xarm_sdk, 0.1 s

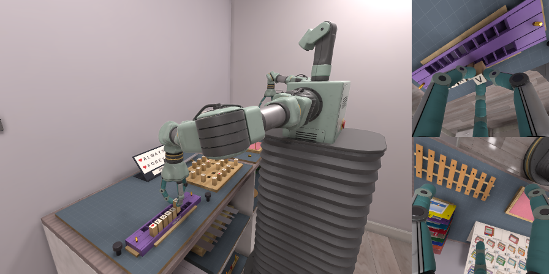R 471 -642 279, 0 0 -100, 0 100 0, 142, tips 0 -82 147, 71 41 147, -71 41 147. L 327 501 92, -1 4 -100, 14 -99 -4, 16, tips 0 14 146, 15 -8 146, -14 -8 147. Base. Camera -131 872 492, 62 -73 -28, -77 -64 -2
right.set_servo_cartesian([470.9, -641.7, 279.4, -180.0, 0.0, 179.9])
right.set_gripper_position(850)
right.move_thumb(0.0, -81.9, 146.7)
right.move_index(70.8, 40.8, 146.7)
right.move_middle(-70.7, 40.8, 146.7)
left.set_servo_cartesian([327.0, 500.5, 91.8, -177.9, 0.3, 8.1])
left.set_gripper_position(93)
left.move_thumb(0.0, 14.1, 145.9)
left.move_index(14.9, -8.3, 146.4)
left.move_middle(-14.3, -7.7, 146.7)
base.move(0.0, 0.0, 0.0)

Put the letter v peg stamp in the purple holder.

right.set_servo_cartesian([471.0, -641.5, 279.5, -180.0, 0.0, 179.9])
right.move_thumb(0.0, -81.8, 146.7)
right.move_index(70.7, 40.8, 146.8)
right.move_middle(-70.7, 40.8, 146.8)
left.set_servo_cartesian([328.2, 499.5, 87.7, -177.4, -0.1, 7.6])
left.set_gripper_position(6)
left.move_thumb(0.0, 10.4, 144.2)
left.move_index(4.8, -6.1, 142.3)
left.move_middle(-3.4, -5.4, 141.7)
base.move(-0.1, 0.1, 0.0)
